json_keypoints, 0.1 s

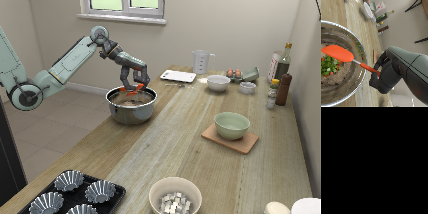R 427 357 954, 31 -32 -90, 76 65 2, 0, tips 23 41 128, 25 68 130, 8 54 75, -14 52 67. Camera 842 -465 1355, -32 83 -46, 93 37 2
{"arm": {"points": [389.9, 396.2, 1061.4, 418.9, 350.6, 953.8, 434.3, 363.9, 954.2], "thumb": [22.7, 41.5, 127.6], "index": [24.6, 68.1, 130.0], "middle": [8.1, 53.9, 75.4], "ring": [-14.1, 51.5, 67.0]}}

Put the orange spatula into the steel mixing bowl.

{"arm": {"points": [388.7, 396.9, 1026.3, 415.6, 352.5, 917.6, 430.7, 366.0, 917.8], "thumb": [25.8, 57.6, 120.2], "index": [28.5, 50.3, 118.0], "middle": [8.0, 53.9, 75.3], "ring": [-14.1, 51.6, 66.9]}}
